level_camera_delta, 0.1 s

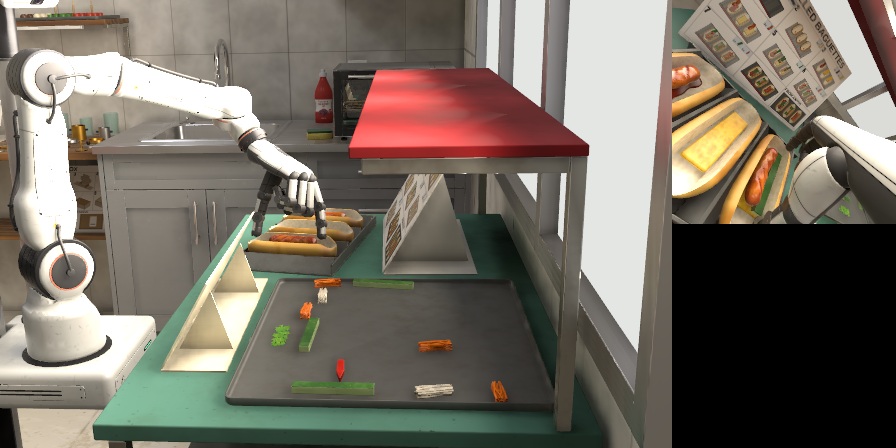R -112 466 1636, -6 97 -25, 96 -1 -27, 87, tips 21 -7 177, 21 140 178, 9 62 106, -14 58 92, -30 56 84. Base. Camera 540, -1 27 96, 100 2 0

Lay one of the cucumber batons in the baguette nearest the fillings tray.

R486489508505500492499t500501500i500500500m500500500r500500501l500500500 B500500500
